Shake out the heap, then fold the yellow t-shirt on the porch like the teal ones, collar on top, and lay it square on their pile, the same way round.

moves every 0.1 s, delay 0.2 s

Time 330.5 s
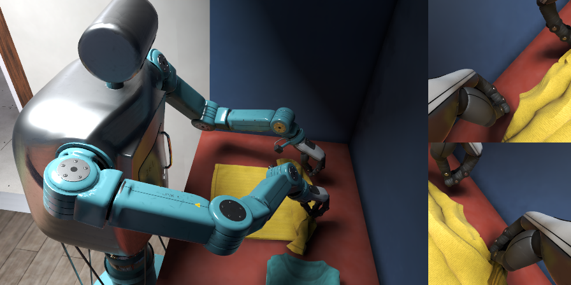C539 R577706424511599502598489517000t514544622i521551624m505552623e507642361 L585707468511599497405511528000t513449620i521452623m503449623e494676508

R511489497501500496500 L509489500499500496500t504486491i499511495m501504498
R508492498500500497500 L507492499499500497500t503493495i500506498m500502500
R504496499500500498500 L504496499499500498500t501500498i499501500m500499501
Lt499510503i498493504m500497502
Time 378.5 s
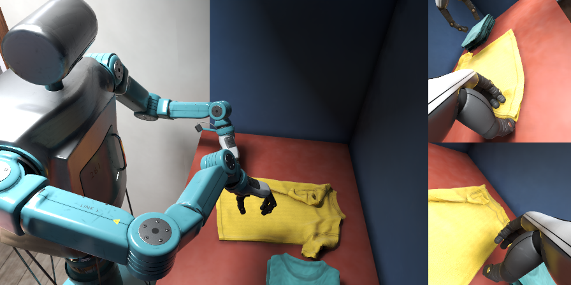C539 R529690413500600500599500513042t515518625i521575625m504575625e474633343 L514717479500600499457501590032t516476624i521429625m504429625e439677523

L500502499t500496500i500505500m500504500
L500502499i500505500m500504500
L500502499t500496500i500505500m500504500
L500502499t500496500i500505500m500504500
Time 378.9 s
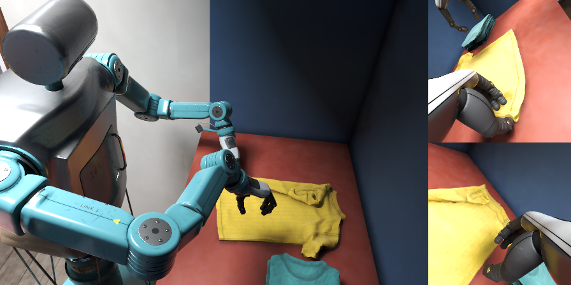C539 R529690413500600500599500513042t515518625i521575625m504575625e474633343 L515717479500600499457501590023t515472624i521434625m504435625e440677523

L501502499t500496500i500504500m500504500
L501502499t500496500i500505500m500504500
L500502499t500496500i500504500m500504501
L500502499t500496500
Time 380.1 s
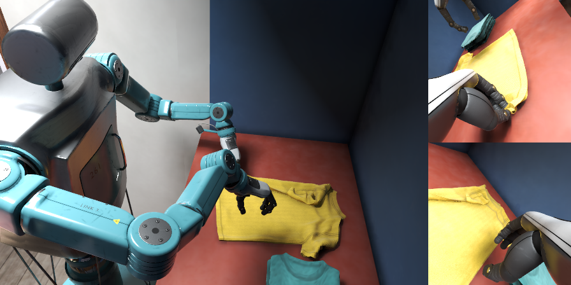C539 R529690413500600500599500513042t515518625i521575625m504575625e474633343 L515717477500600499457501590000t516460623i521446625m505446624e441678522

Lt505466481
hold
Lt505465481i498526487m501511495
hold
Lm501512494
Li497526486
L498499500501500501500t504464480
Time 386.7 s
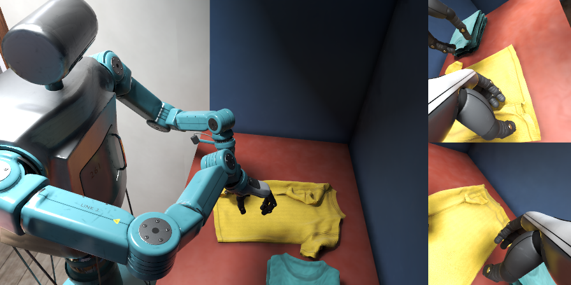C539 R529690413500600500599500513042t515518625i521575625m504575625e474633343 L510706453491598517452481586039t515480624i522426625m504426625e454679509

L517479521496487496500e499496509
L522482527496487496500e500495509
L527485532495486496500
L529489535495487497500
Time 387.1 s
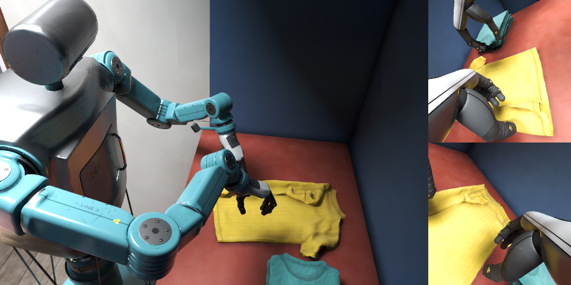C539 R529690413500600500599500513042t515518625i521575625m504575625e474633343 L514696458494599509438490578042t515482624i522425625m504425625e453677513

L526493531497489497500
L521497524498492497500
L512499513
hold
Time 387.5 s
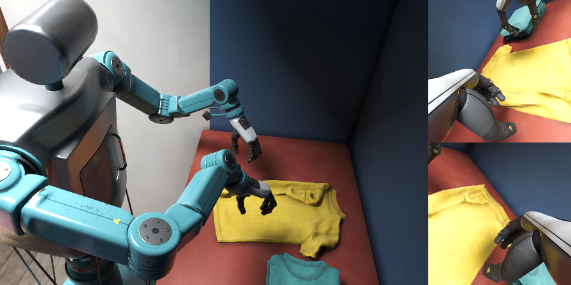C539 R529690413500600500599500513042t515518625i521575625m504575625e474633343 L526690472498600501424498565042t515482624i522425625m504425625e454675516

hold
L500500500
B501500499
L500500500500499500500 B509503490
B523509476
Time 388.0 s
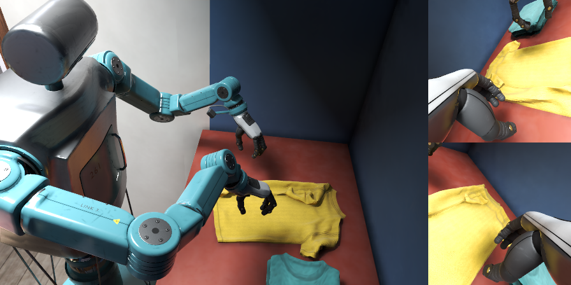C539 R529690413500600500599500513042t515518625i521575625m504575625e474633343 L530690476500600500421500561042t515482624i522425625m504425625e454674517

B536513462
B542514456
B539513459
B528510471
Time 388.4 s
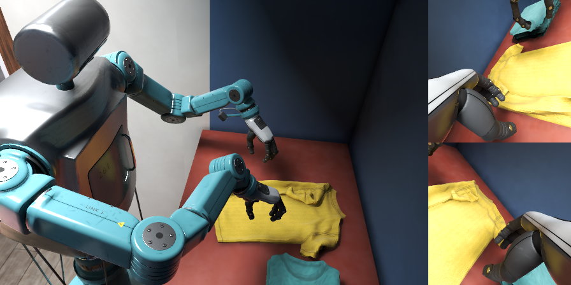C539 R537690405500600500600500506042t515518625i521575625m504575625e477633339 L542690469500600500425500566042t515482624i522425625m504425625e469674515

B513505487
hold
hold
hold
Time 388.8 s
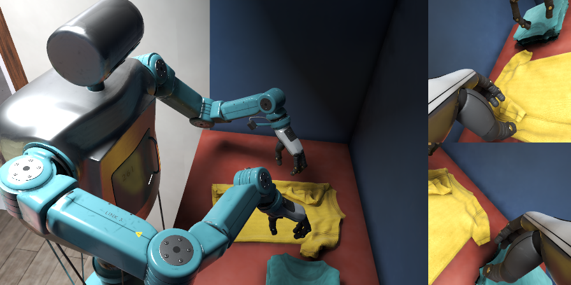C539 R550690394500600500600500497042t515518625i521575625m504575625e483633334 L560690457500600500431500572042t515482624i522425625m504425625e491674510

hold
hold
hold
R494500501500497500500 L502500492500498500500
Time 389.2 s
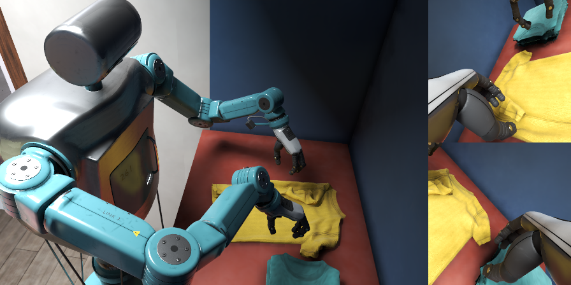C539 R548690395500600500600500497042t515518625i521575625m504575625e482633334 L559690457500600500431500572042t515482624i522425625m504425625e490674510

R488500503500493500500t501500500i500499500m500499500 L505500482500497500500
R480501505500488500500 L508500471500495500500
R475501506500485500500t500501500 L510500464500493500500
R473502507500484500500 L511501461500492500500
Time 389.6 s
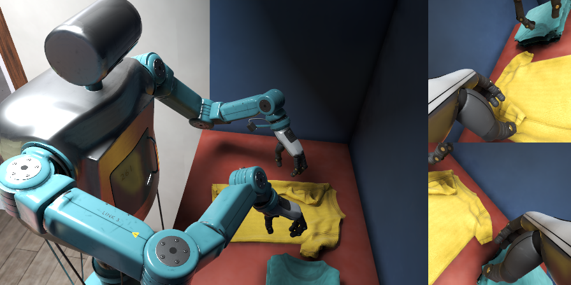C539 R546690395500600500600500502042t515518625i521575625m504575625e482633333 L560690454500600500429500570042t515482624i522425625m504425625e492675507

R474502507500484500500t500502500 L511501461500492500500
R475503508500483501500t500501500 L512502462500493499500
R476504508500483501500 L513502462500493499500
R477505508500484500500i500499500m500499500 L513502463500493500500
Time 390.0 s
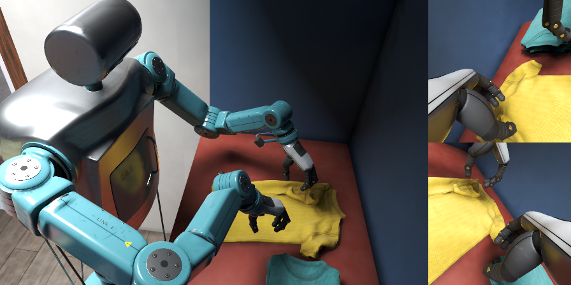C539 R535691398501600500597499525040t515519625i521574625m504575625e479633326 L565690438499600500422500562042t515482624i522425625m504425625e498675494

R477505508500484500500t500501500i500501500 L513503464500494500500
R478505507500484501500i500499500 L513505464500496499500
R479506507500483501500 L513508464e512487479
R480511508500483500500 L514512466e515483486
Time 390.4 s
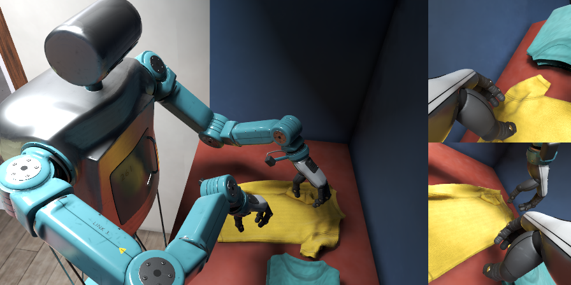C539 R526692401501600500589499545040t515520625i521574625m504574625e476633323 L570691424499600500417499555042t515482624i522425625m504425625e503673480

R481516508500484500500 L516516468e513483482
R482522508500484501500 L516518468499499500500e508486474
R483525507500484501500 L515519468
R486522506501487500500 L512517474
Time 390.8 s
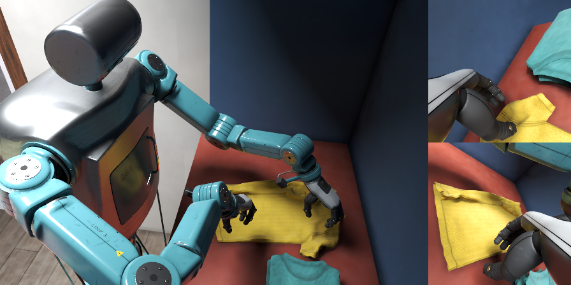C539 R517696404501600500575500566038t515521625i521573625m504574625e475634321 L576695409500600501415500553042t515482624i522425625m504425625e508666471

R490516505501491500500 L509512482
R495509503500495500500 L505507491
L502503497
hold
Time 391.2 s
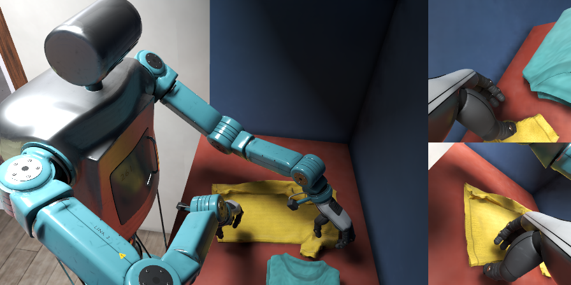C539 R511706407500600500560500580038t515521625i521573625m504574625e474637322 L582703397499600500415499552042t515482624i522425625m504425625e510661460

hold
hold
hold
R500503502 L487505499t501497500i500501500
R499508503 L475511497t501493499i499504499m500502499
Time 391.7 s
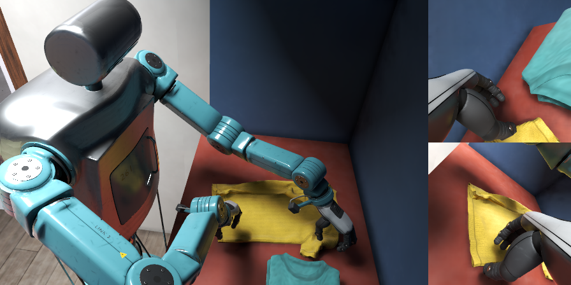C539 R510707408500600500558500582038t515521625i521573625m504574625e474637322 L582704396500600500415500552042t515482624i522425625m504425625e510660459

R499513503 L480519498t500497500i500501500m500501500
R499515501 L493523500t500494499i500503500m500502500
R500516500 L500522500t500503501i500499501m500500501
R500515500 L500518500
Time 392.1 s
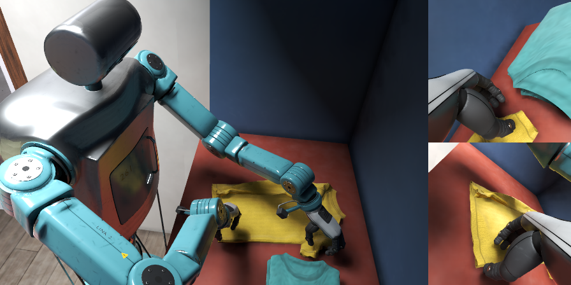C539 R510710409500600500558500581038t515521625i521573625m504574625e474639323 L576708395500600500415500552035t515477624i521427625m504426625e506666461

R500512500 L500513500i500499500
R500509500 L500510500
R500505500
hold
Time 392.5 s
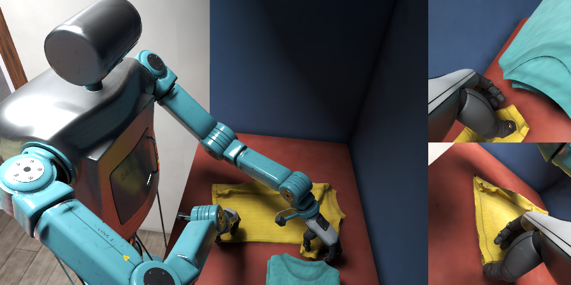C539 R509717409500600500558500581038t515521625i521573625m504574625e474643324 L576716395500600500415500552038t515480625i521427625m504426626e505667460

hold
R500502500t500502499i500498500m500498500 L499501500t500498500i500502500m500503500
R501502500t500509499i500496500 Lt500493499i500503500m500502499
R501502501t502521494i499488497m500494498 L499501501t500496500i500502500m500503500
R501502501t503533489i499480494m500489497 L499501501t500495500i500505500m500505500
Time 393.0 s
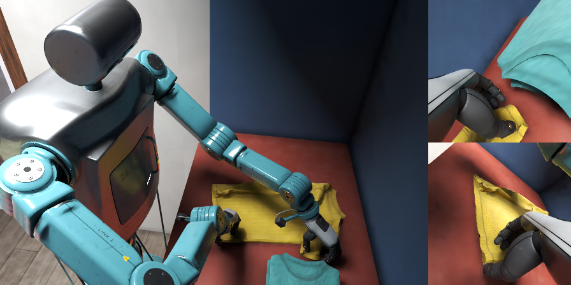C539 R510717409501600500558499582037t515521624i521572625m504572625e473644324 L575717395500600500415500552037t515479625i521427625m504427626e505667460

R501502501t504533486i499478492m501487496 L499501501
R501501501t502521490i500484494m501490497 L499501501t500494498i500503499m500502499
R501500501t502516492i500485495m500493498 L499502501t502481495i499510497m500505498
R502500502t502516492m500495499 L499502501t500496500i500504500m500505500
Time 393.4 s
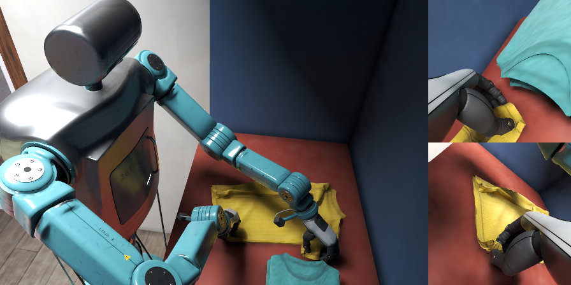C539 R510717410500600500558500581002t517545618i520559622m504564623e474644325 L575717395500600500415500552029t515475625i521431625m504431625e504668460

Rt502517492i499484494m500495499 L499500501i500501502m500503501
R501501502t502519490i499482493m500494499 L499500501t499504502i500500502m500503501
R501501501t502519491 L499501501t500500501i500504500m500504500
R502501501t502521490i500480493m500494499 L498501501t501490497i500509497m500505498
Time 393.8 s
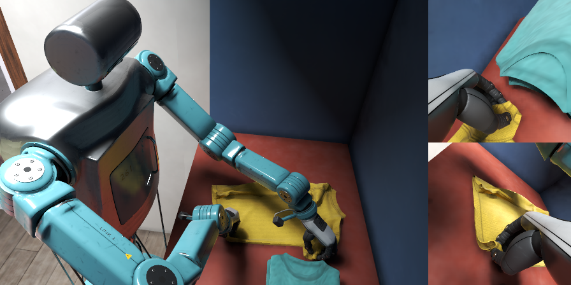C539 R511717410500600500558500582000t517546619i521559623m504557621e474644326 L574717395500600500415500552014t515466623i521437625m504437625e504669461

R502501501t503523488i500479491m500494498 L498501502t503476490i499517493m501509496
R501501502i498479491m501493498 Lt505466482i499523489m501512494
Rt502521489i498480492m501494498 L500500500t504471484i499519491
Rt503519491i500482493m501495498 Lm500508497
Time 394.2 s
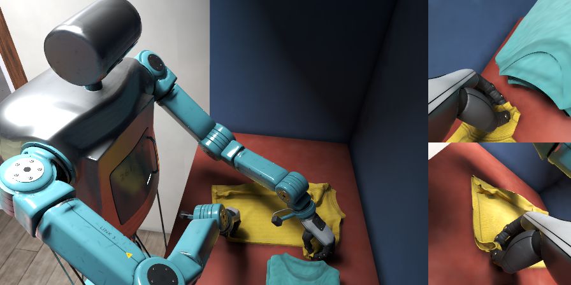C539 R511717411500600500558500581000t517546620i521558624m504554622e475644327 L573717396500600500415500552001t516460622i521444623m504442623e503669462

Rt502522489i497480492m500494498 Lt504471485i499520491
Rt504526486i499478489m500492496 L500500500t504470484i498521490m500508497
Rt504527485i498477489m500491496 Li497521490m501509496
Ri498476489 Lt504469483i497522489m501510496
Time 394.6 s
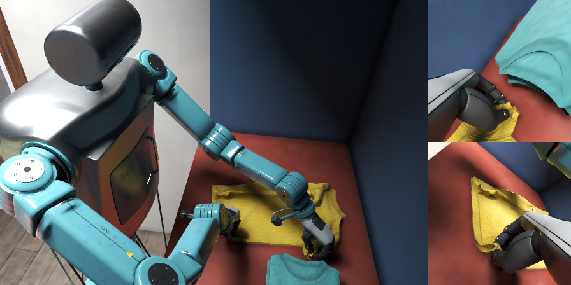C539 R511717411500600500558500581000t516546620i521557624m505554623e475644327 L573717396500600500415500552000t516458622i522444624m504445623e503669462

Li498523489
Rt504528484
Ri497476488m501491495
Lt505468482m500510495
Li499523488
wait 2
R499500500 L500493501497498502500
R499496501499500501500 L500486503494496503500
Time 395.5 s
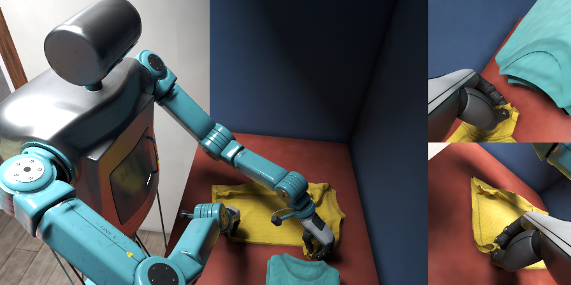C539 R511717411500600500558500581000t516546621i522556625m505554623e475644327 L573717396500600500415500552000t515458622i520445624m505446624e503670462

R500493502 L501482505493496504500
R500492503499500501500 L501481507492496505500
R499492503498500501500m500490495 L501480510491494505500e504500517
R499491505498500501500 L500480514490493505500e505500525
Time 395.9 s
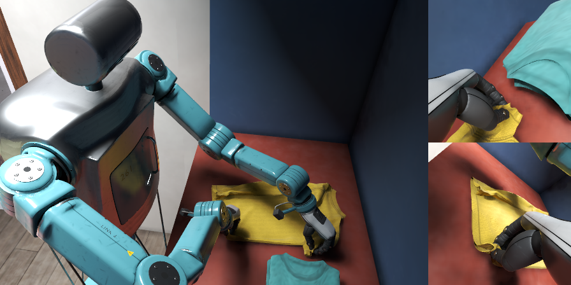C539 R511715412499600499558501581000t516546621i522556625m505554623e476643327 L573712397496600493413500549000t515458622i520445624m505446624e503670464

R500490507498500502500 L500480519489492505500e504501529
R500490508497500502500 L499481523488492505500e499504528
R500491509497500502500 L499483526488491505500
R500492510497500503500 L499485528487490505500
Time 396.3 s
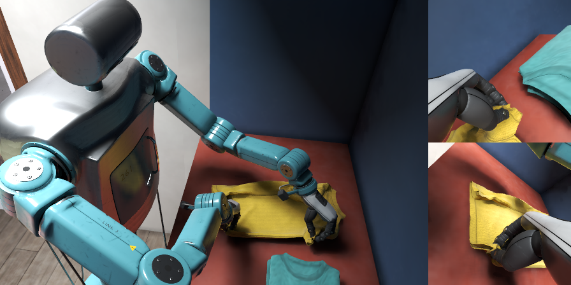C539 R511712413497600496558504581000t516546621i522556625m504553623e478640329 L573704402491597478408501540000t515458622i520445624m505446624e505670474

R499493512496500503500 L499489530487490504500
R499493514496500503500 L500491532487490504500
R499495514496500503500 L499495531487490503500
R500497513495500503500 L499499530488490503500
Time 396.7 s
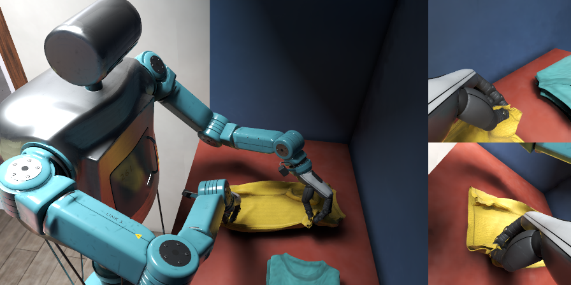C539 R511708418494599491558511581000t516546621i522556625m504553623e482637334 L573697413490590459403501526000t515458622i520445624m505446624e501674485

R500499512495500503500 L499503528489491502500
R499501512496500503500 L499506526490491501500
R499502511496500503500 L499509524491492501500
R499502511496500503500 L499510522492493501500
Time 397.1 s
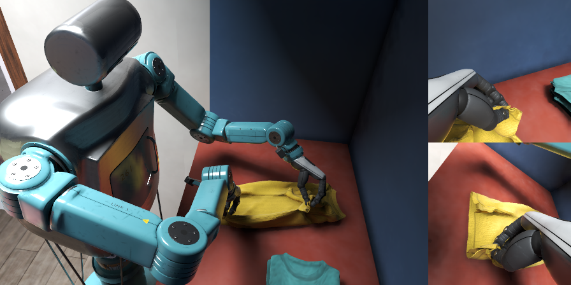C539 R510707423489598485557519580000t516546621i522557625m504553623e485635343 L572696426493581442401500512000t515458622i520445624m505446624e493679494

R500503509496500502500 L499510520494494500500
R500504508496500502500e501507514 L499511518496495500500
R499505507497500502500e500511513 L499513515497495500500
R499506507497500502500e499511512 L499514512497496500500
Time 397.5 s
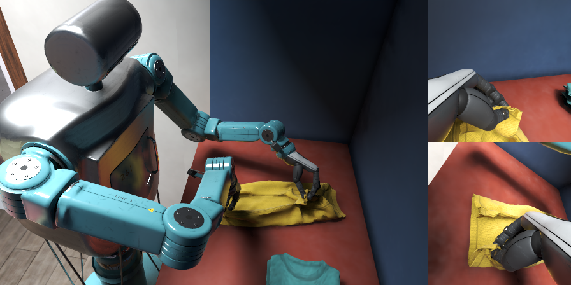C539 R510707427485597480556525579000t516546621i522557625m504553623e487634350 L572699434499574433400500502000t514458622i520445624m505446624e485682500

R500504504 L499509507498497500500
L499503503
R500500500500500500500
hold
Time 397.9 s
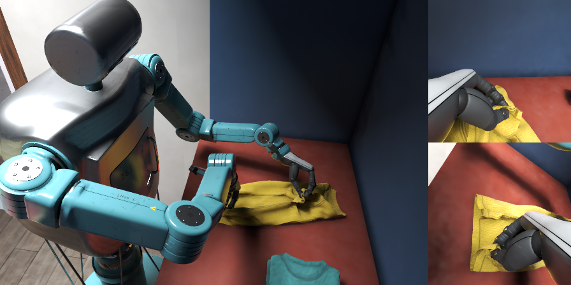C539 R509709430483595475555531577000t516546621i522557625m504553623e487638355 L572704440504571429400500495000t514458622i520445624m505446624e480684502

hold
hold
hold
R500501500 L500499499
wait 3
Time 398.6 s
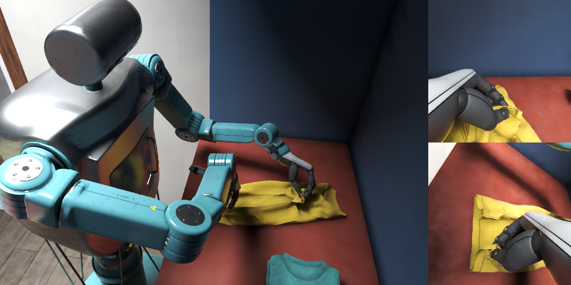C539 R509710430483595475555531577000t516546621i522557625m504553623e487638355 L572704440504571429400500495000t514458622i520445624m505446624e480684502

R499503503498500502500 L499505503498500500500
R499506505497500503500e499508511 L499510507496499500500
R499507506497500503500e498512512 L500513509495498500500
R500506505497500502500e498510512 L500513507496498500500
